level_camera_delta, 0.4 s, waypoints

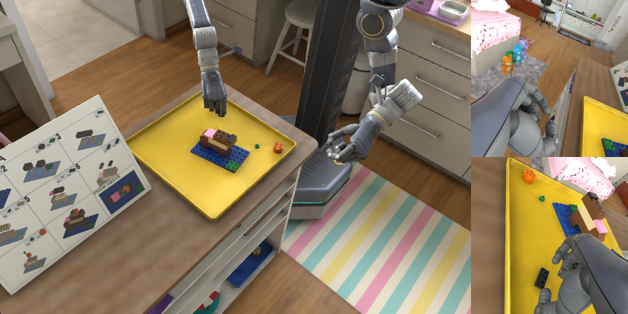R -32 896 958, 0 100 -1, 27 -1 -96, 25, tips 17 19 106, 16 75 108, 6 44 74, -10 40 66, -22 39 60. L 256 750 663, -81 58 10, 13 1 99, 4, tips 17 -33 106, 18 -61 108, 7 -43 74, -10 -41 66, -22 -40 59. Base. Camera 916, 2 77 64, 100 -3 0

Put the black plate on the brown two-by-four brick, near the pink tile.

R502522500499501500499t500500500i500500500m500500500r500500500l500500500 L500500500500501501499t500500500i501500499m500500500r500500500l501500500 B500499500
